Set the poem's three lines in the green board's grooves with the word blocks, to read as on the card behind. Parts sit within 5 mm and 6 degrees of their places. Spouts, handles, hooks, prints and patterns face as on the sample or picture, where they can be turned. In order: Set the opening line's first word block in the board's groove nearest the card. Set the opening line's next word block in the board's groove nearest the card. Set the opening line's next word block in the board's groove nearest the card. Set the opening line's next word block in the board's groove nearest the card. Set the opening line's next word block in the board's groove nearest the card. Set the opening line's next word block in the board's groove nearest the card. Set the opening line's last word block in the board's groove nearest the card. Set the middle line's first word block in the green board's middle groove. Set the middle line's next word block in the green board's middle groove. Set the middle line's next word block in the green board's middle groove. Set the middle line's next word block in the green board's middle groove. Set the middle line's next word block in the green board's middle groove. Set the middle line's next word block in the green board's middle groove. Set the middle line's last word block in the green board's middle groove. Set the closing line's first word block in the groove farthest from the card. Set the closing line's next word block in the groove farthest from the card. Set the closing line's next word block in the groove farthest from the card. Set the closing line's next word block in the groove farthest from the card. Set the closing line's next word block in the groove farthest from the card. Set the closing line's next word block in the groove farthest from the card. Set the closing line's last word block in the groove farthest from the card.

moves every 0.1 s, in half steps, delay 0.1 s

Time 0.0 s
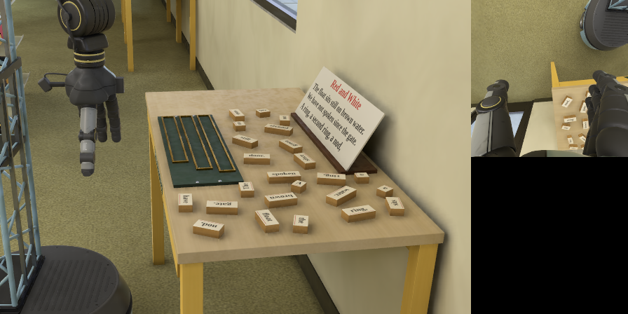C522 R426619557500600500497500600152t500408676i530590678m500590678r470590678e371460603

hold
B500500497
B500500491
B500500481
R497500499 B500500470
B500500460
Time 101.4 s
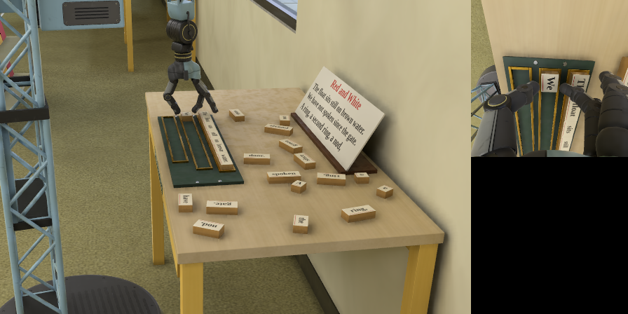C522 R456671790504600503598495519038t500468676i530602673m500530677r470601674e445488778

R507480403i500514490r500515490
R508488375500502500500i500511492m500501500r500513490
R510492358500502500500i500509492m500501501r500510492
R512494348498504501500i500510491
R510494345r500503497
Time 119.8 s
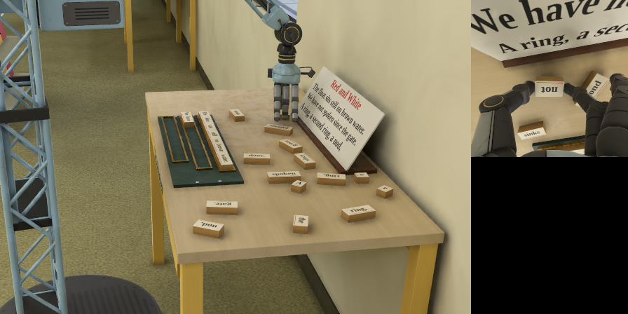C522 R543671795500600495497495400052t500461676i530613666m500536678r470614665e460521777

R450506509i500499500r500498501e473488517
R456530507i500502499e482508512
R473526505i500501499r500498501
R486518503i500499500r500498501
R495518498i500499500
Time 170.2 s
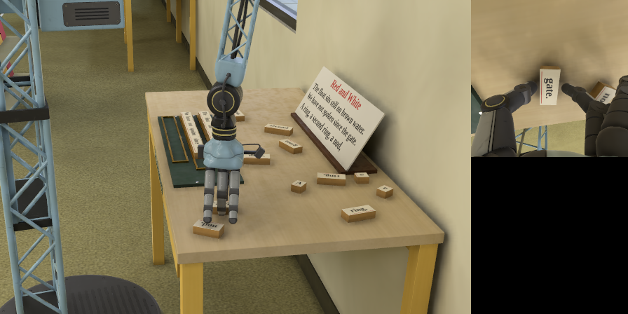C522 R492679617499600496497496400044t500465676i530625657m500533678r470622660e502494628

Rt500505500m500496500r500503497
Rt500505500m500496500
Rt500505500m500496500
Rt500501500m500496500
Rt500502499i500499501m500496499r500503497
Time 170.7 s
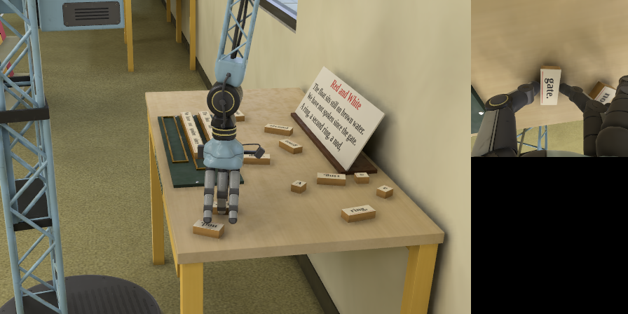C522 R492679617499600496497496400033t500471676i530625657m500527678r470620661e502494628

Rt500505498i500495504m500491497r500500499
Rt500509497i500493506m500487496r500496503
R500496500i500493506r500494505
R500490500i500492506r500495504
R499482503500498500500i500492506r500496503
R498474510500494500500i500492506
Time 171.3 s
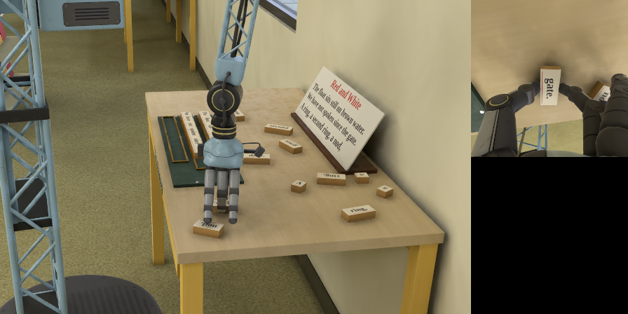C522 R492677617499600496497496400031t500472675i530615665m500526678r470612668e502494628

R495468528500482500500i500492505r500497502
R487466552500464500500i500493505
R480472581500442500500
R474480609500424500500i500496502r500499500e528488612
R472488626500412500500i500502499r500499501e527500622
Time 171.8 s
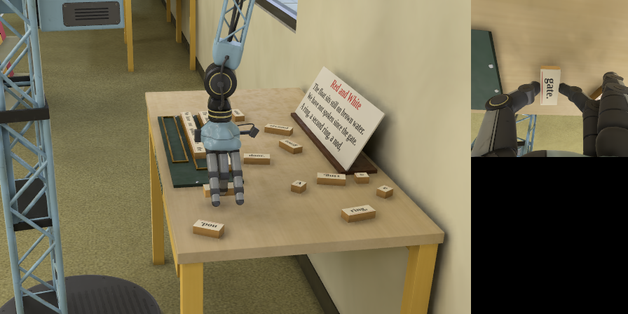C522 R489670633501600496536496407031t500472675i530605673m500526678r470608670e505487646

R470490630500406500500i500502498r500497502e521502620
R469492632500404500500i500499500r500496502e515502617
R469494632500406500500i500498501r500499501e509504613
R471498631500406500500i500495503r500499500e504506609
R470500630501408502500i500495502r500498501e498508603
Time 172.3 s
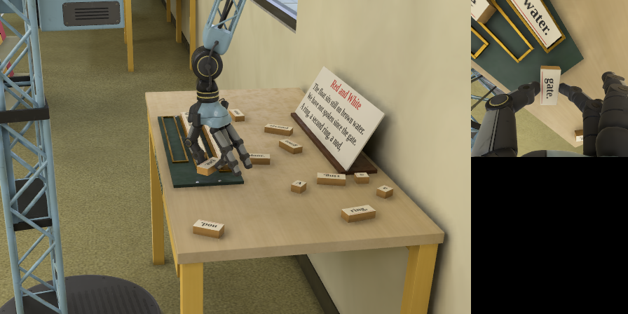C522 R481668667505600498593495464031t500472675i530603673m500526678r470605672e509488677

R472500617503416501500i500497502r500499500e494506599
R478502594503432501500i500497501r500497501e490506600
R485502565502452499500e489504581
R492500536500474500500r500495502
R497500515500488500500i500497501r500495502
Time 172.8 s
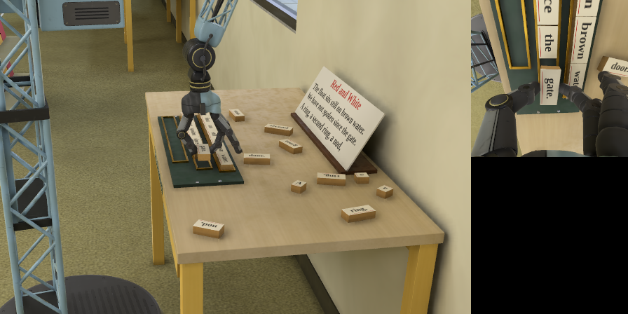C522 R476668689505600500598495517031t500472675i530598675m500526678r470600674e506489700

Ri500497501r500495502
hold
hold
hold
hold
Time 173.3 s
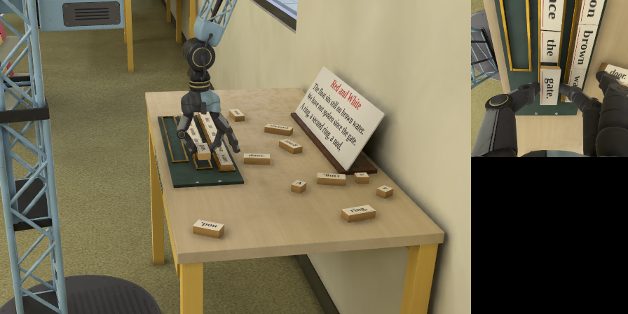C522 R476668689505600501598495518031t500472675i530595676m500526678r470595676e506489701

R499498498
hold
R501500497
hold
R499500498
hold
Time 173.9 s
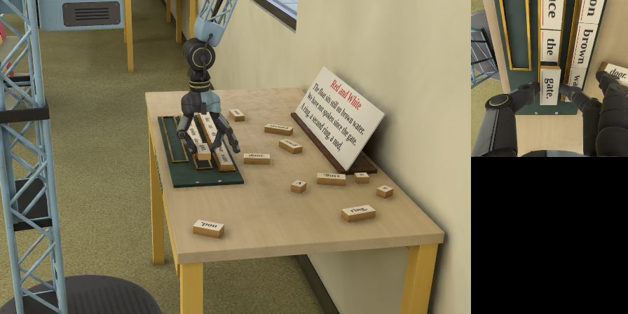C522 R476668689505600501598495518031t500472675i530595676m500526678r470595676e506489700

R498506501
R498512501
R496516502
R497516504
R498514505
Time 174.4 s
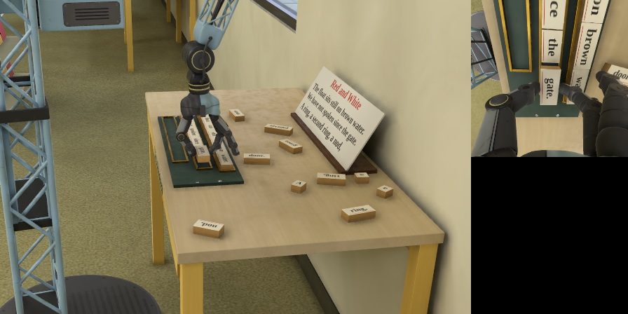C522 R475671689505600501598495518031t500472675i530595676m500526678r470595676e507492701

R499512507
R500510504
R501510502
R500512500
R499514498
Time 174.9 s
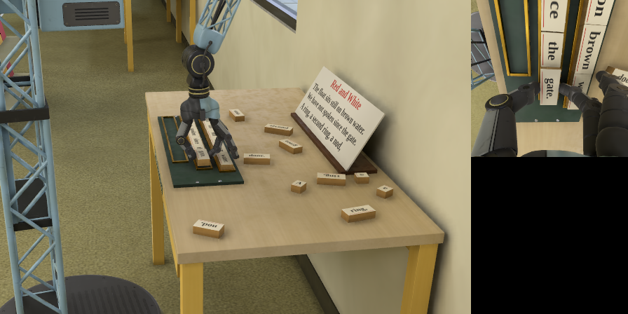C522 R476674690505600501598495518031t500472675i530595676m500526678r470595676e508496702

R499514498
R500510500
hold
hold
R499504498
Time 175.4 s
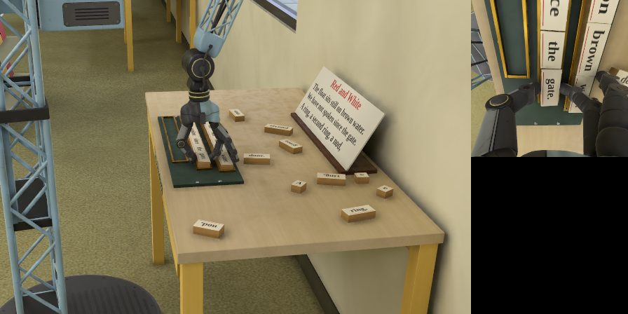C522 R476676690505600501598495518031t500473675i530595676m500527678r470595676e509498702

hold
Rt500505499m500489497
Rt500502499m500496499
Rt500500499m500501500
Rt500499500
Rm500501500
Rt500499500
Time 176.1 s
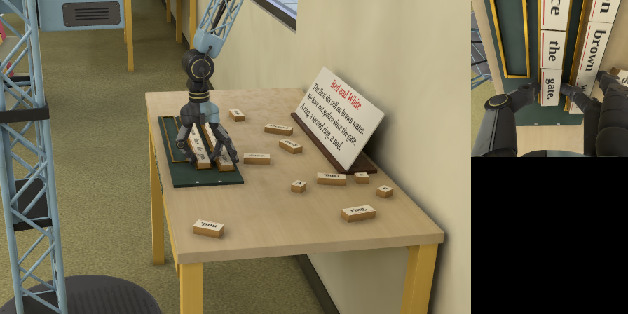C522 R476677690505600501598495518034t500472675i530595676m500529678r470595676e509498702

Rt500499500m500501500
Rt500499500
Rt500499500
hold
hold
Rm500502500
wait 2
R500498500
R500492500
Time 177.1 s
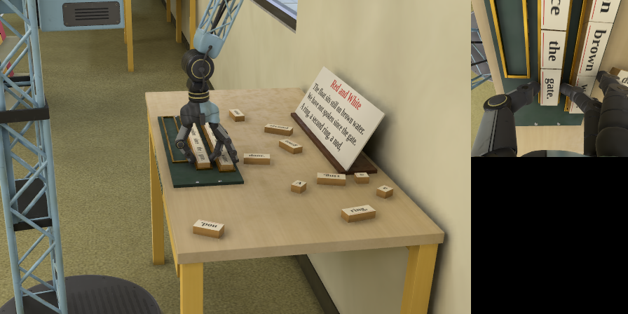C522 R475677690505600501598495518036t500470675i530595676m500529678r470595676e509498702

R500486500
R500476500i500510495r500510495
R504468498500498500500t500499500i500519489m500499500r500519489
R516466491501494502500t500498501i500520488r500520488
R533468482501488502500i500518488r500517488
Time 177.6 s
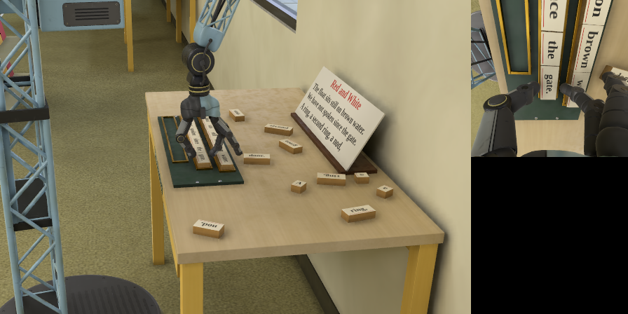C522 R477670689505600501598495520038t500469675i530611667m500530678r470612667e507491700

R561474465500480500500i500511492r500511492
R583480456500472500500i500507494r500508494
R602488445500466500500t500499500i500504496m500501500
R615492439500464500500
R619494434500462500500
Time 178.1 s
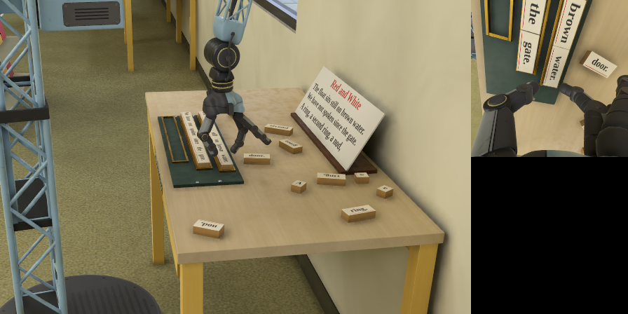C522 R498666678504600502590496544039t500468676i530624657m500530678r470624657e506482684

R619496434500462500500
R617504435500462500500r500500499
R617510435500462500500
R614516437502462499500r500501498
R610520439502464499500r500503497
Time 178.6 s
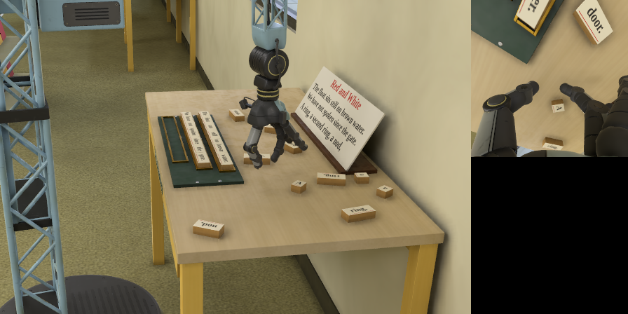C522 R525667663502600503572497569040t500467676i530624657m500531678r470621661e506482660

R592520448502470499500r500503497
R572516461501478497500
R545508478501486497500r500503497
R522504490r500503497
R508500498499498498500r500503497
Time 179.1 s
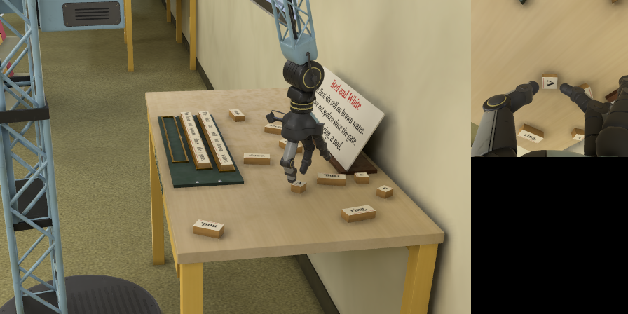C522 R544670652501600504555496583040t500467676i530624657m500531678r470618663e504493635

Rr500503497
Rr500504497
hold
hold
R499500503r500505496
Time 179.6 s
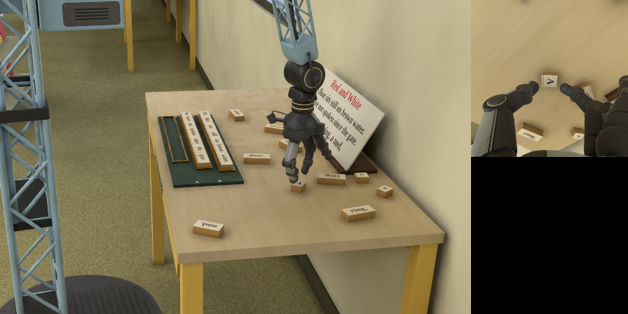C522 R545670652502600503555496583040t500467676i530624657m500531678r470619662e505493635

R500500504r500505496
R500500504
hold
Rr500502498
R498500501
hold
R500506500t500496500m500503500
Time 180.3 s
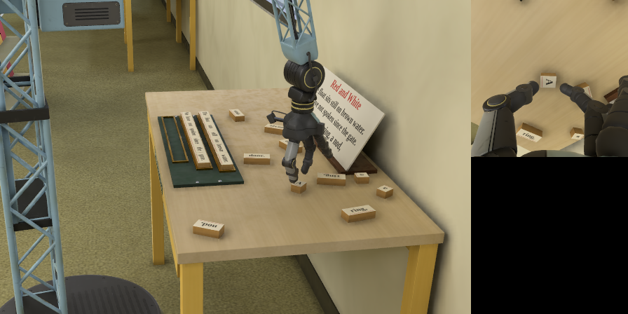C522 R544671652502600503555496583040t500467676i530624657m500531678r470623659e505493636

R500514500r500503497
R499524498502498499500t500497500
R500532496
R500532496m500501500
R500526500
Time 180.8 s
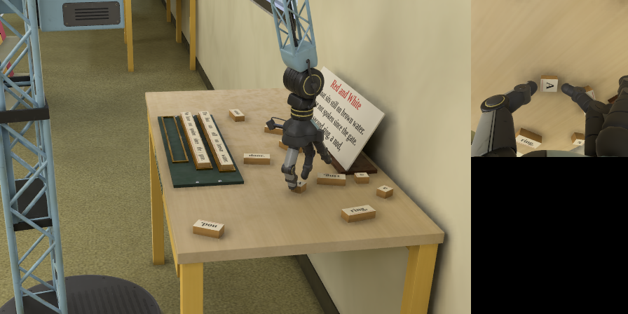C522 R544676652502600504554495584046t500464676i530624657m500533678r470622659e506497635

R499514503
hold
R501500497
hold
hold
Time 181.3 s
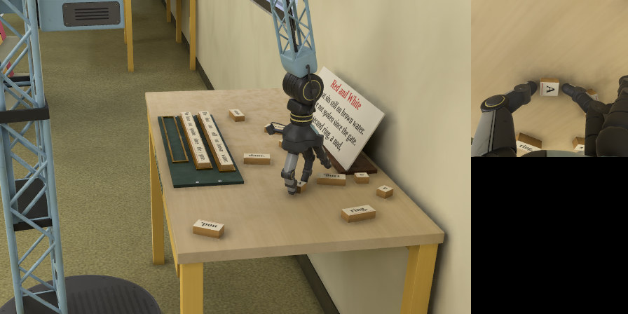C522 R545679652502600504554495584047t500464676i530624657m500534678r470622659e507500636

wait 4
Rt500503500m500497500r500502498
Rt500505500m500495500
hold
Rt500505500m500496500
Rt500505500m500496500
Rt500505500m500496500
Rt500505500m500496500
Rt500502499i500499501m500496499
Rt500505498i500496504m500491497r500499500
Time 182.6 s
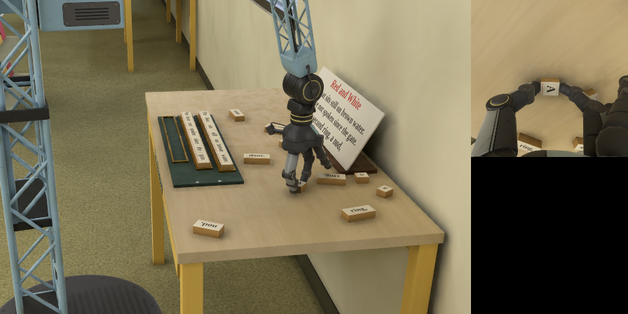C522 R545679652503600504554495584033t500472676i530624657m500528678r470621660e507500636

Rt500507497i500493506m500486495r500495504
R502496499i500492506m500487496r500493506
R502490499t500508498i500492506r500494504
R496480502i500492506r500496503
R491474509i500492505r500496503
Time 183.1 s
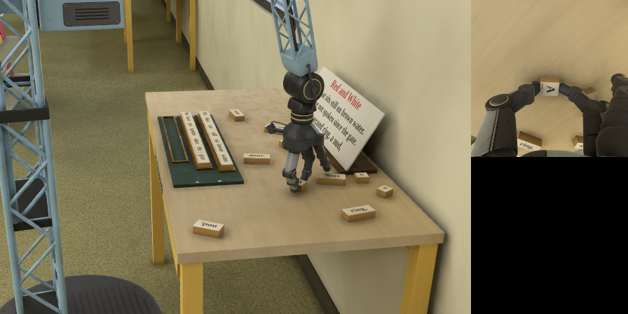C522 R545677652503600504554495584031t500472675i530614666m500526677r470611668e506499636

R480468527500504500500i500492505r500494504
R465468548500508500500i500492505r500497502
R448476569499512503500i500492505
R438486583499514503500i500492505r500499500
R433492590500516500500i500492504r500499500
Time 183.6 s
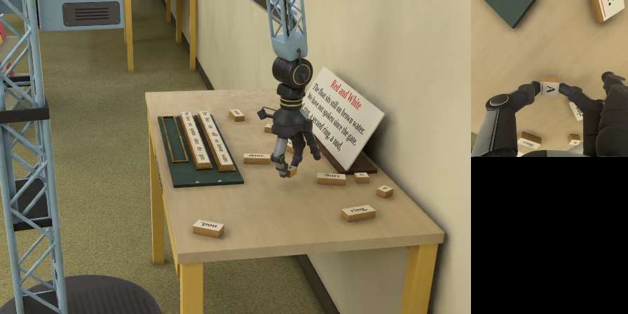C522 R535670665502600504561495579031t500472676i530601673m500526677r470607671e507489652

R429494592500514500500r500498501
R429496592498514501500r500495502
R428496595499514503500
R423496602499516503500i500498501r500495502
R418496605500518500500r500494503e480494633
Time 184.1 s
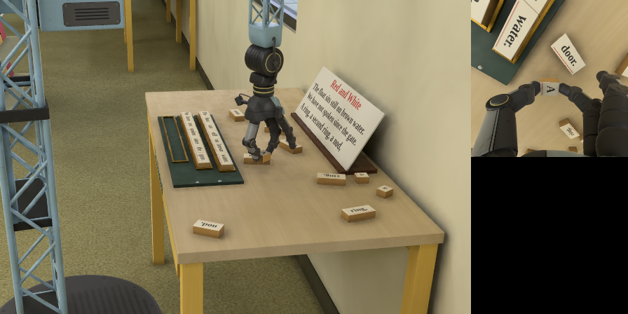C522 R517669689503600503571496570031t500472676i530596676m500526677r470600674e507485686

R415498612500518500500
R413498613498518501500
R411496618498518501500
R410496621500520500500
R409496619500520500500
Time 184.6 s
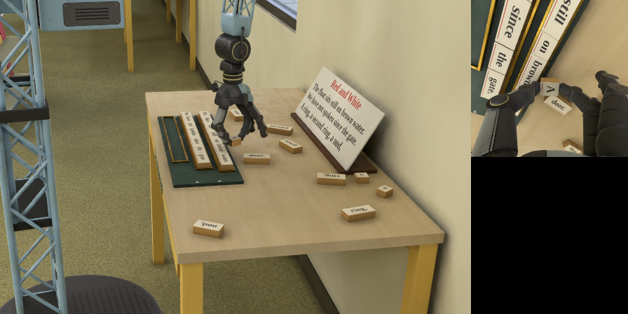C522 R495668719504600502582496557031t500472676i530594677m500526677r470596676e497484722

R410498616501520502500
R409498619501518502500
R409498619500518500500
R408498620500518500500
R409500619500520500500
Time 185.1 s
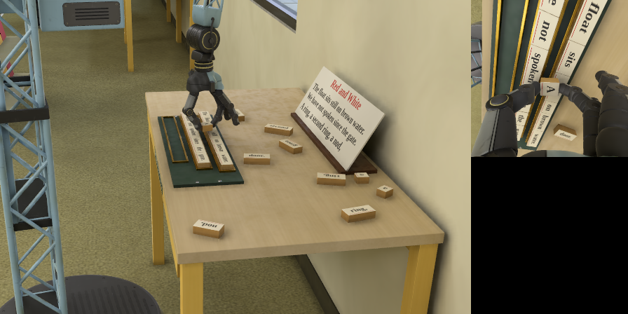C522 R471668749504600502591496542031t500472676i530594677m500526677r470595676e476483752

R412500615500520500500
R416500613500518500500
R416500611502518499500
R419502607502518499500
R429502592500514500500
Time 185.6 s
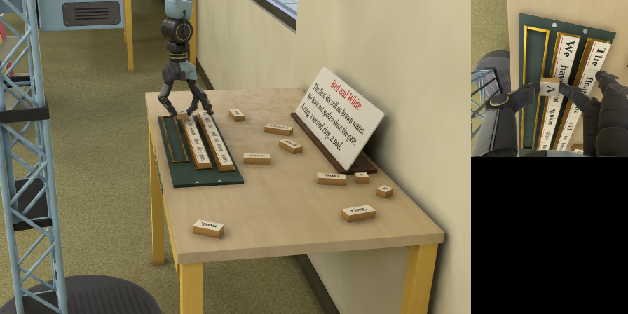C522 R452668775504600501596496527031t500472676i530594677m500526677r470595676e454483771

R444500573500510500500
R465500546500508500500
R483500523
R496500509
R499498503503500501500
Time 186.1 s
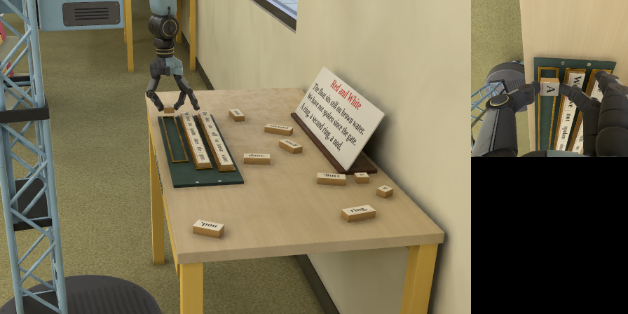C522 R441668789504600500598496519031t500472676i530594677m500526677r470595676e433484782

hold
hold
hold
hold
R500510500500502500500
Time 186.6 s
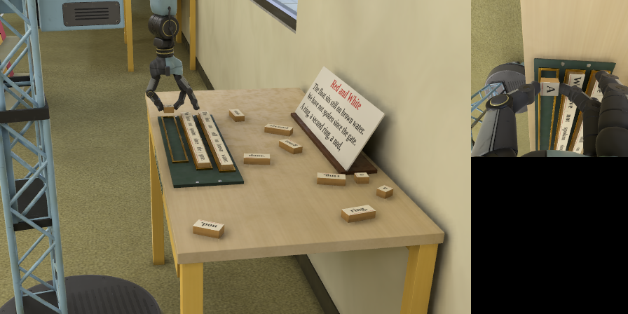C522 R441668789504600502598496519031t500472676i530594677m500526677r470595676e435484781

R499518503
R496524505
R496524505
R497522504502500499500
R499520503
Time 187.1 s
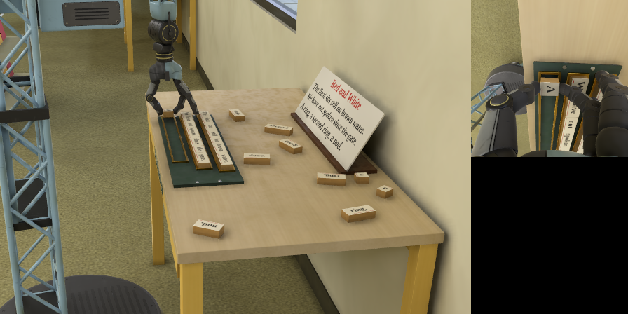C522 R440673790504600501598496518031t500472676i530594677m500526677r470595676e435488783

R500514504
R500508504
R501506502
R500506500
hold
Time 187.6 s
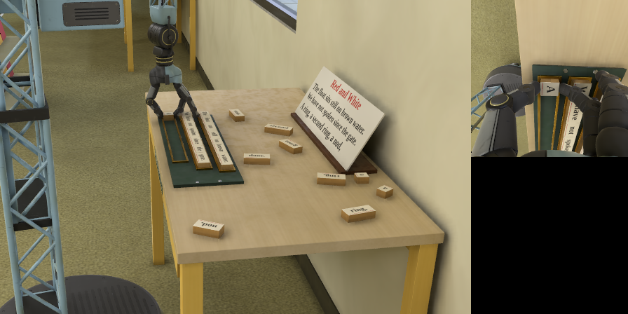C522 R440676791504600502598495518031t500472675i530594677m500526677r470595676e436492784

R498502501
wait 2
Rt500504499m500494499
Rt500499500m500499500
Rm500501500
Rt500499500
Rt500499500
Rt500498500m500501500
R502498499
R502490499t500498500
R502482499t500499500
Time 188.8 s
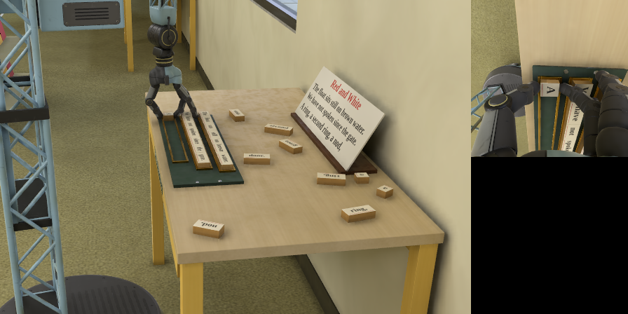C522 R440676791504600502598495518036t500470676i530594677m500529678r470595676e436492784

R501472497t500499500i500504498r500504498
R509468491i500516491r500516491
R523466479t500499500i500517491m500501500r500520488
R544472459500502500500i500516490r500516490
R567480435501504502500i500515489r500514490
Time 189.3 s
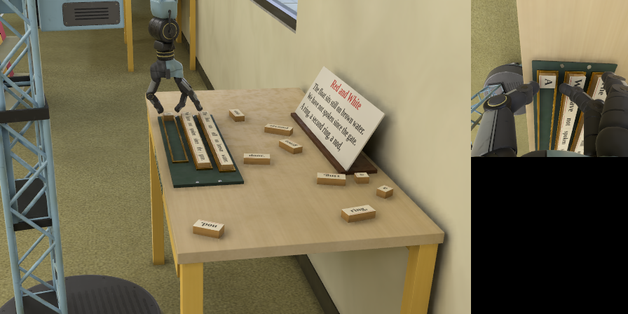C522 R443669788505600502598495518038t500468676i530609669m500529678r470612667e440484779

R586490415499506503500i500512490r500510492
R597492405498508501500i500509493r500507494e605492433
R602494402500512500500i500505496e603494425
R603494400500516500500r500504496e607494411
R608496397500522500500e605496403
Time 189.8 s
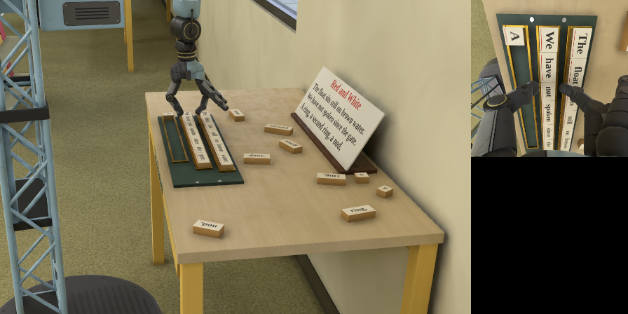C522 R466666766504600502599496511039t500468676i530624657m500530678r470621660e467482760

R610496396500526500500
R607498395500528500500r500503497
R607498395500532500500
R607498395500536500500
R608498397500540500500
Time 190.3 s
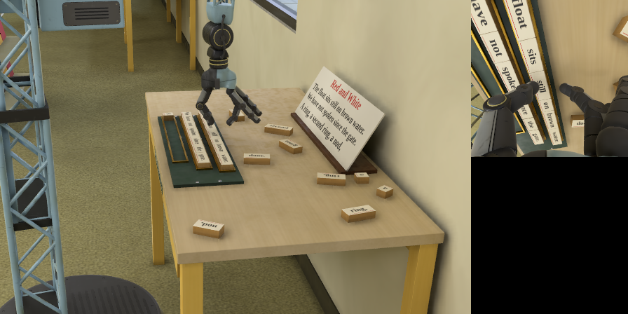C522 R494666739504600501599496486039t500468676i530625657m500530678r470621660e490481733

R606500398498542501500r500503497
R608500397497546499500
R608502397499550498500
R606504398499554498500r500503497
R608506397500558500500
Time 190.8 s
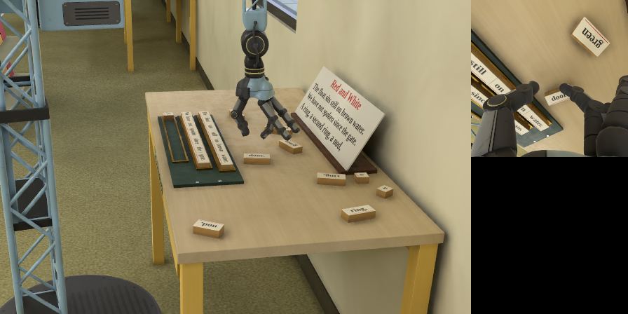C522 R521666713504600499585496448039t500468676i530625657m500530678r470620661e501483711

R608508397500562500500r500503497
R608510397500564500500r500503497
R606512398499568498500r500503497
R606514398499572498500r500503497
R604514401497574499500
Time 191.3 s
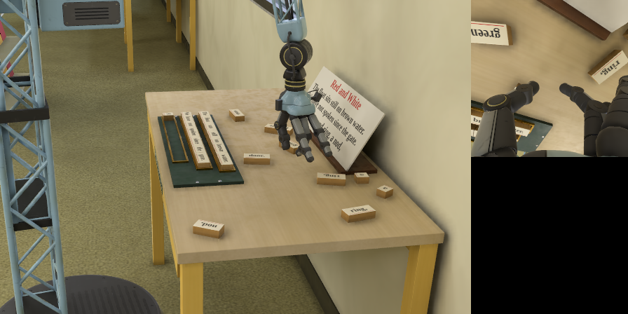C522 R548668686502600497543497410039t500468676i530625657m500530678r470617664e508493700

R594510409497568499500
R578508429499558498500
R556504447499542498500r500506495
R531502470499524498500
R514500488499512498500
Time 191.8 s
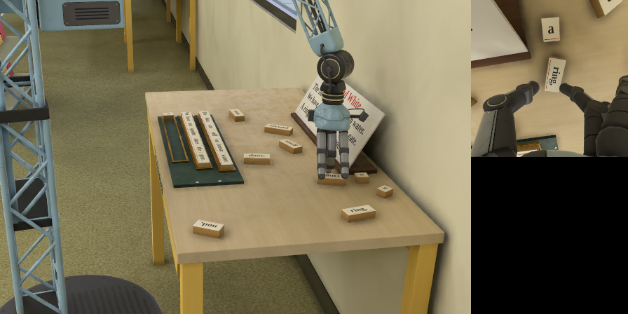C522 R568671667499600496493496400039t500468676i530625657m500530678r470617664e511506699

Rr500505496
R501500497r500505496
Rr500505496
Rr500504496
R500504500t500496500m500504500
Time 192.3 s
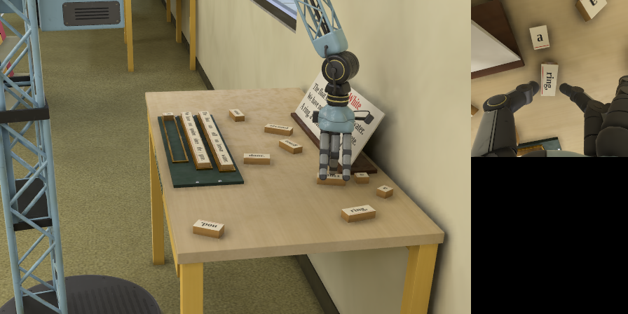C522 R569671666500600496490496401039t500468676i530625657m500530678r470622659e511506699

R500512500
R502524499500502500500
R502532499
R500532500
R498526501
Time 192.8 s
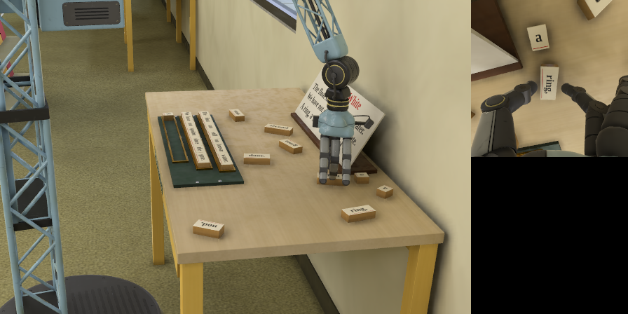C522 R570676666499600496489496401046t500464676i530625657m500534678r470624657e512511698

R500514500
hold
hold
hold
R500500500t500503500m500497500
Rt500505500m500495500
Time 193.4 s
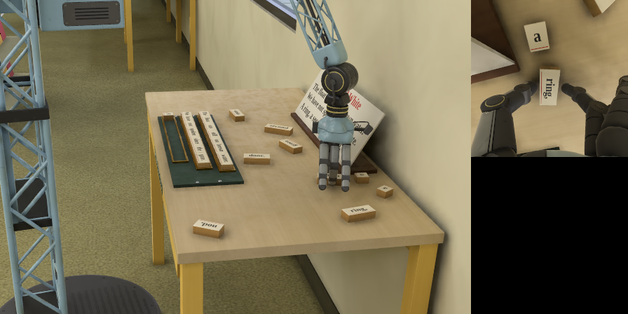C522 R570679666500600496489496401046t500464676i530625657m500533678r470624657e513513698

hold
Rt500505500m500495500
Rt500505500m500496500
Rm500496500
Rt500499500m500499500
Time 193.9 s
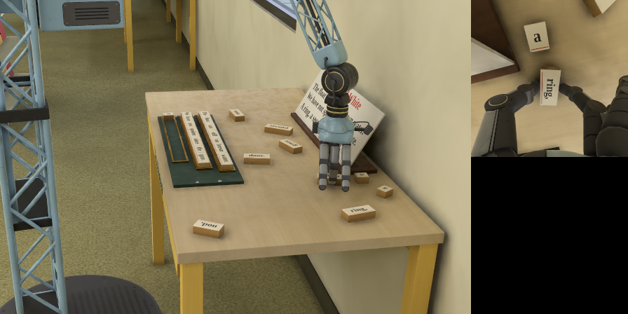C522 R570679666500600496489496401034t500471676i530625657m500527678r470624657e513513698

Rt500502499i500498501m500495498r500499501
Rt500506498i500494505m500490497r500494505
Rt500509497i500493506m500487496r500493506
R500498500i500492506r500492506
R500492500i500492506r500492506
R496482502t500508498i500492506r500492506
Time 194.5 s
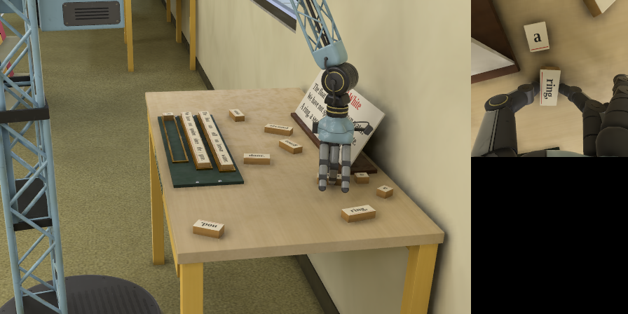C522 R570678666500600496489496401031t500471675i530616664m500526677r470617663e513513698

R492472506i500492505r500492505
R480468518i500492505r500492505
R458468536i500492505r500492505
R435474557498496501500i500492505r500492505
R412482577498492501500i500492504r500492504
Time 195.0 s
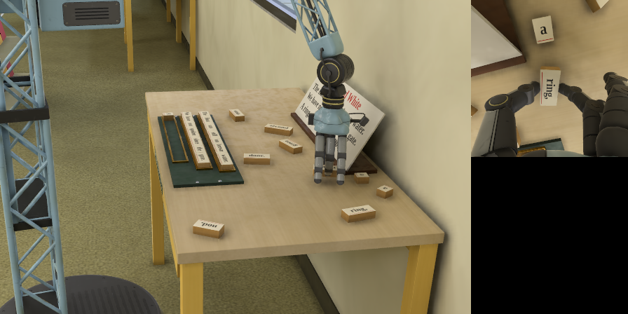C522 R564672671500600496489496401031t500471675i530604672m500526677r470605671e510502703

R398490589500490500500r500493504
R392494594501486502500i500496502r500494503
R391496593501482502500i500497501
R390496595501478502500
R390496595500474500500
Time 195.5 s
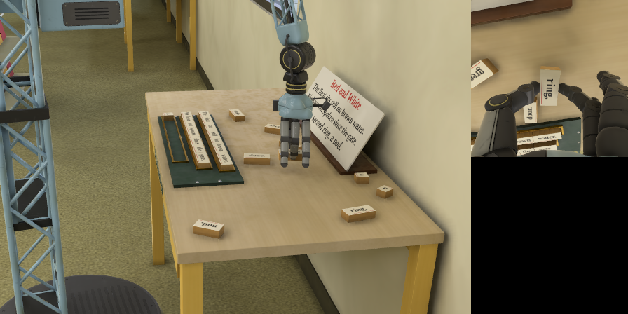C522 R538669694501600496502496400031t500471675i530596676m500526677r470595676e503489712

R391496597499470503500
R389496598499466503500
R391496597501460502500
R391496593501456502500
R390496591501454502500
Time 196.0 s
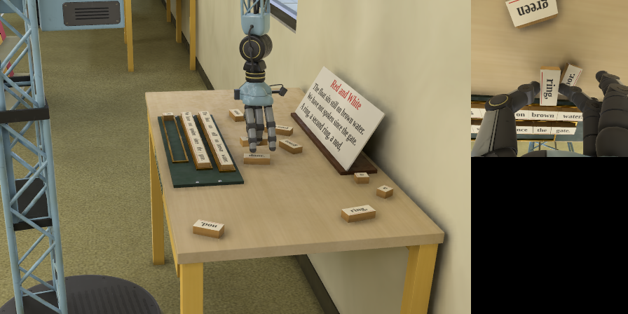C522 R512669716502600495528495404031t500471675i530595676m500526677r470595676e498485721

R390498595501450502500
R389498598501446502500
R390498595500440500500
R389498594500436500500
R389500594501434502500
